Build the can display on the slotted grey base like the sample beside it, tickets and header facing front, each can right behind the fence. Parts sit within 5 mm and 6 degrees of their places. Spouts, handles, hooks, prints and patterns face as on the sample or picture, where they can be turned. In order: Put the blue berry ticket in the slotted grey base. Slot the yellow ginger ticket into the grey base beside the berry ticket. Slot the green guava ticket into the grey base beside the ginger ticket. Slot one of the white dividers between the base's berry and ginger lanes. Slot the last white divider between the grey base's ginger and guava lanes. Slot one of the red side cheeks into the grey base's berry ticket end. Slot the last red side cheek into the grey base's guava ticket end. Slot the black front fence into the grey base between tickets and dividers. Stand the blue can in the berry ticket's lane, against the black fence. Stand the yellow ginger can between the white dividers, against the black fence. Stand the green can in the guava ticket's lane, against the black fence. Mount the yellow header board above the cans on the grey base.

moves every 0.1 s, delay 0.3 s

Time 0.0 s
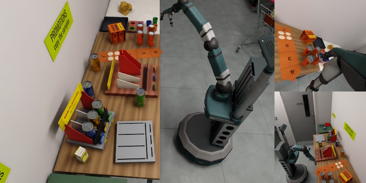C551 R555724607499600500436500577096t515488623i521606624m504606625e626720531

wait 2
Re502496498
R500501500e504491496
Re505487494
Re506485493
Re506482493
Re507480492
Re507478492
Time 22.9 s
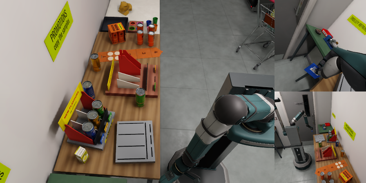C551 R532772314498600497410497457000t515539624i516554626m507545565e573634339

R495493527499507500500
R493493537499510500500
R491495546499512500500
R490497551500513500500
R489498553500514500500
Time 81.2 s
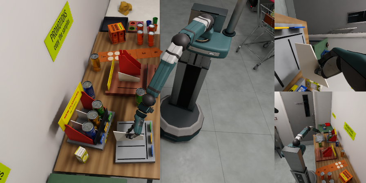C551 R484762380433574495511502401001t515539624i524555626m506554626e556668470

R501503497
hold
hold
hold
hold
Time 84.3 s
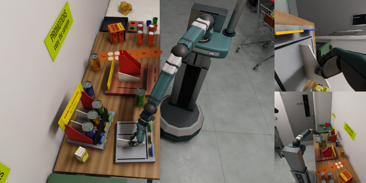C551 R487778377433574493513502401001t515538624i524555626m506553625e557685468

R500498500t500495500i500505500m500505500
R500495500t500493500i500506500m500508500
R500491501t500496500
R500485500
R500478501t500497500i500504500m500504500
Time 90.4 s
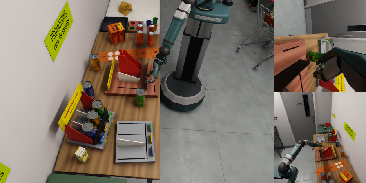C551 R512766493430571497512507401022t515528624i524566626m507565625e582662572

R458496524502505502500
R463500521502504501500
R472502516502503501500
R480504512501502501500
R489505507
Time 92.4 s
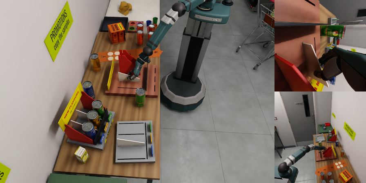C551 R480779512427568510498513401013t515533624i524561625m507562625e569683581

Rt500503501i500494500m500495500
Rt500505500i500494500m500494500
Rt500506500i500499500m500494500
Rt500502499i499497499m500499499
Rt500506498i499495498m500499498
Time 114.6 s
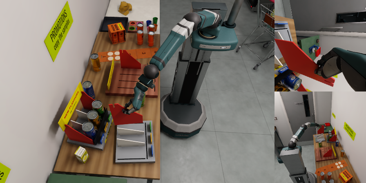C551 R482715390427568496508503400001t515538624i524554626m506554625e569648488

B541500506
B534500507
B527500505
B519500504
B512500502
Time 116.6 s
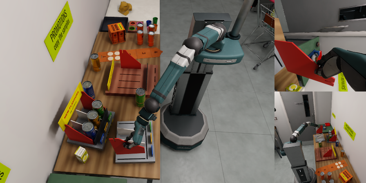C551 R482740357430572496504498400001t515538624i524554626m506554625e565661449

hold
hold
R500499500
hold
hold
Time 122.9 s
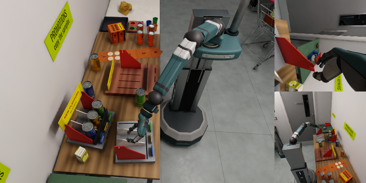C551 R486733368426567493510500401025t515527624i524567625m506567625e569655462

B437501490
B433501490
B430501491
B427501490
B425501490
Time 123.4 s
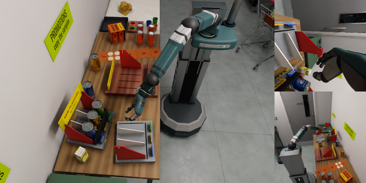C551 R483733400426567495507500400025t515527624i524567625m506567625e568655492

B423501489
B423501489
B423501489
B424501490
B425501489
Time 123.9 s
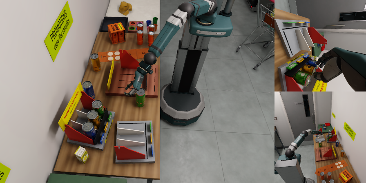C551 R481733443426567498503500400025t515527624i524567625m506567625e569655532

B427501490
B430501490
B433500491
B437500492
B441500491
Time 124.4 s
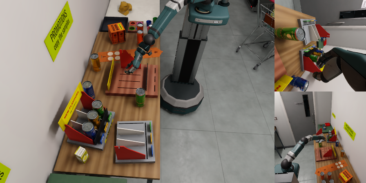C551 R480733488426567501499500400025t515527624i524567625m506567625e572655573

B447501490
B452500492
B458500494
B464500496
B470500495
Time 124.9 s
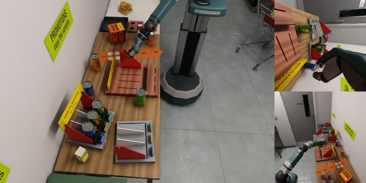C551 R480733528426567503496500400025t515527624i524567625m506567625e576655611

B476500496
B484500497
B491500498
hold
hold
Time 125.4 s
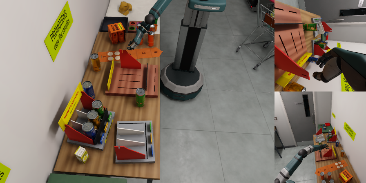C551 R482733545426567504494500400025t515527624i524567625m506567625e578655624

hold
hold
R501503500500499501500
R501507498501499502500
R501510497502498502500
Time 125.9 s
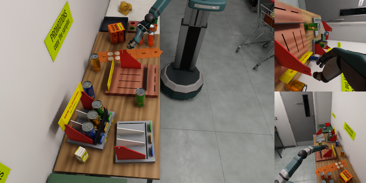C551 R482733547426567505494500400025t515527624i524567625m506567625e578655627

R501510498502498502500
R501509498501498502500
R501508498501499502500
R500508499
R500507499
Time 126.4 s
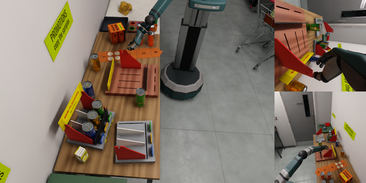C551 R482737547424565504497502400025t515527624i524567625m506567625e578658626

R500504500500500500500
hold
hold
hold
R500507500
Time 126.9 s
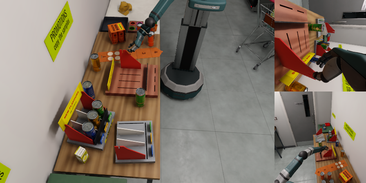C551 R482740546423564504498503400025t515527624i524567625m506567625e578660625

R500515500500499501500
R501525500
R501529500500499501500
R501528501
R500524502500500501500t500505500i500496500m500495500
R500518502
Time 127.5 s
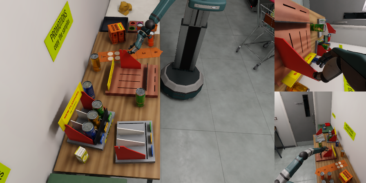C551 R482746546423563503498503400025t515527624i524567625m506567625e577664625

R500514501t500505500i500495500m500495500
R500507501t500501500i500499500m500499500
Rt500505499i500498499m500498499
R500500500t500501500i500499500m500499500
Rt500504499i500498500m500498500
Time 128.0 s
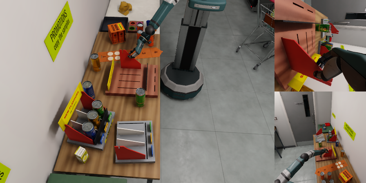C551 R482758547422563503499503400015t515532624i524562625m506562625e576673624

Rt500503501i500497501m500496501
Ri500496500m500496500
Rt500503500i500495500m500495500
Rt500505500i500494500m500495500
Rt500505500i500495500m500495500
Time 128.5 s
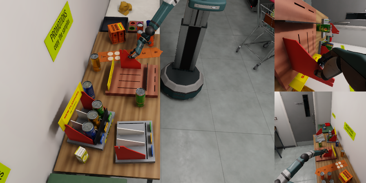C551 R482758547422563503499503400008t515536624i524560626m506558626e576673624

Rt500501500i500499500m500499500
Rt500505498i499498499m500498499
R500500500t501509496i499496498m500497497
Rt501511496i499495498m499495497
hold
Rt501511497i499494498
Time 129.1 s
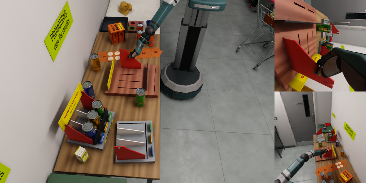C551 R482758547422563503499503400001t516538625i524555626m507554625e576673624

Rm500495498
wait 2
R500495500
R500490500t500509497i498495498
R500484500t500508497m499496498
R501482501
R502478500t500508497
R503474499500500499500t500507498i500496499
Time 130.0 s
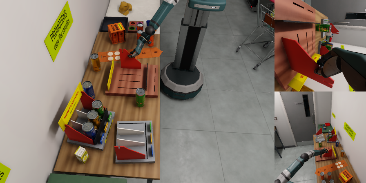C551 R482756547422563503499503400000t516539625i524555626m507554625e576671624

R505463497
R509454495500499498500
R512448494501499498500
R513447494501499498500
R511452494500499498500m500497499
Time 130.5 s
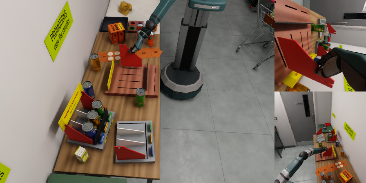C551 R484741546423563503499503400001t515538625i524555626m506554625e579657625

R510461495500499498500
R508473496
R506483497
R503493498
R501497499
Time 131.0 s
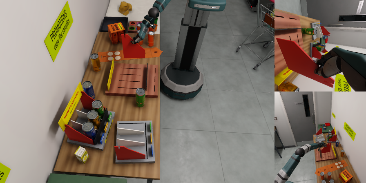C551 R490719543425566502501504400001t515539625i524555626m506554626e584645627

hold
hold
B502500500
B508500501
B517500501
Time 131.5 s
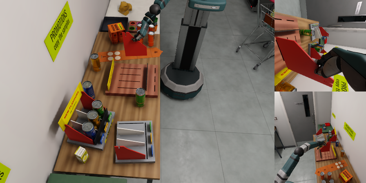C551 R491715542425566501501504400001t515539625i524555626m506554626e585642628

B527500502
B536500502
B544500503
B551500504
B558500505
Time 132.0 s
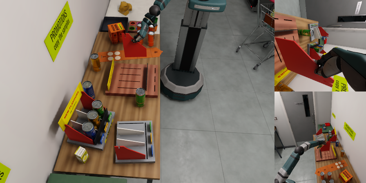C551 R490715536425566501502503400001t515539625i524555626m506554626e584642622

B563500505
B568500505
B571501505
B573501506
B573500504
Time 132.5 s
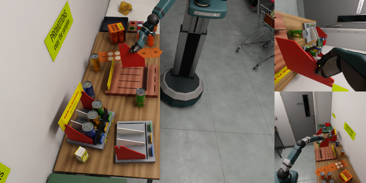C551 R486715508425566500503503400001t515539625i524555626m506554626e579642594

B573500503
B572500504
B569501506
B564500505
B558500504
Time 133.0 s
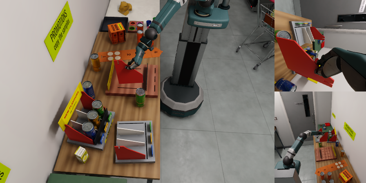C551 R482715468425566499504504400001t515539625i524555626m506554626e573642557

R500499502500500500500 B552500502
B546500504
B538500503
B529500502
B519500501
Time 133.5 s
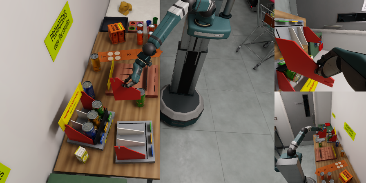C551 R478715434425566498506504400001t515539625i524555626m506554626e568642524

B510500501
hold
hold
hold
R500499500
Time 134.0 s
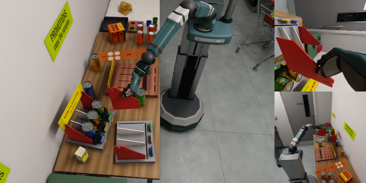C551 R477715420425566497507504400001t515539625i524555626m506554626e566642511

hold
Rt501507497i498496498m500496498
hold
hold
hold
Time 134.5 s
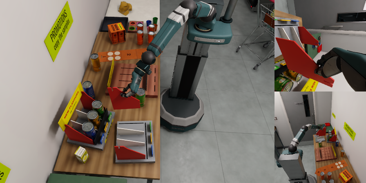C551 R477715420425566497507504400001t515539625i524555626m506554626e567642511

R501501500
R502507499
R504517497499500499500
R506531496
R507543495498500499500
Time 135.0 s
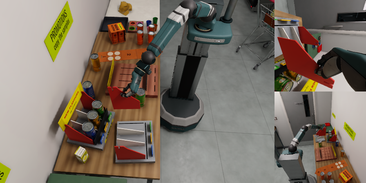C551 R477715420425566497507504400001t516538624i523555625m506554625e567642511

R507547495498501499500
R506545496498501498500
R505537497
R504528497499500499500
R503518497
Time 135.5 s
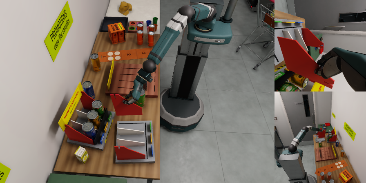C551 R480732418426567496507501400001t516538624i523555625m506554625e565651507

R502510497
R501504498
hold
hold
hold
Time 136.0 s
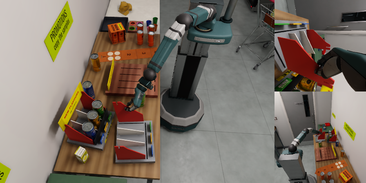C551 R482746416428569495506500400001t516538624i523555625m506554625e564660504

hold
hold
hold
R505499504498498504500
R510499508497497508500
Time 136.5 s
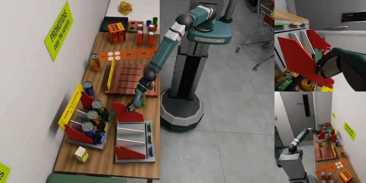C551 R482746416428569495506500400001t516538624i523555625m506554625e564660504

R513500510496496510500
R512502509496497509500
R507505505498498506500
R502506500t500507498i500497499
hold
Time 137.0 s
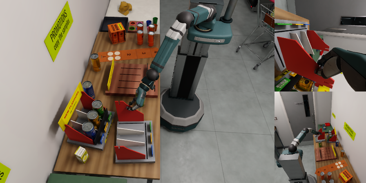C551 R486745419421560489510496401001t516538624i523555625m506554625e565655505

R500501499
hold
hold
hold
hold
